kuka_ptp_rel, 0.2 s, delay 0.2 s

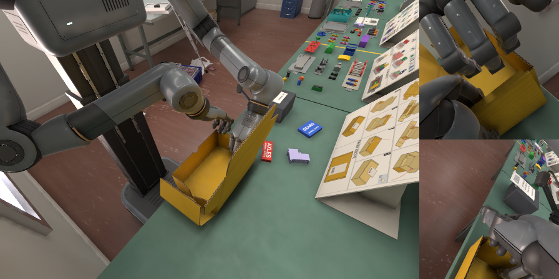R joints 17 22 -56 113 33 -74 -20, 383 59 900, 4 -14 -99, 9 99 -13, 0, tips 66 95 79, 27 81 105, 6 85 116, -16 79 106. L joints 11 31 -30 97 65 -71 -63, 460 121 832, 0 -1 -100, 0 100 -1, 11, tips 16 -39 122, 25 -66 124, 6 -67 124, -14 -67 120. Torso joints 786. Base. Camera 664 -266 1347, -45 51 -73, 80 60 -6

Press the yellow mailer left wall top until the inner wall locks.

R: PTP_REL {A1 0.06, A2 -0.09, A3 -0.04, A4 -0.14, A5 -0.02, A6 0.01, A7 0.01}
R: SET_middle({middle_x 0.0, middle_y -1.1, middle_z -2.2})
L: PTP_REL {A1 0.01, A2 0.00, A3 0.04, A4 -0.11, A5 0.08, A6 0.02, A7 -0.12}
L: GRIP(8.0)
